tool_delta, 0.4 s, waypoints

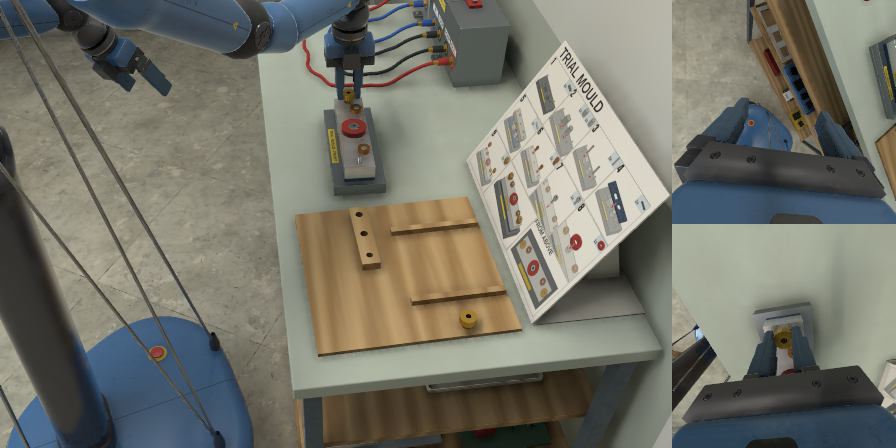R 26 882 1309, 0 100 0, 99 0 11, 24. L -377 845 1275, 42 87 26, 83 -24 -51, 94. Base. Camera 968, 0 69 72, 100 0 0

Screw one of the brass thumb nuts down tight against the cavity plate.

R500500498500500509512 L499500499 B500500500
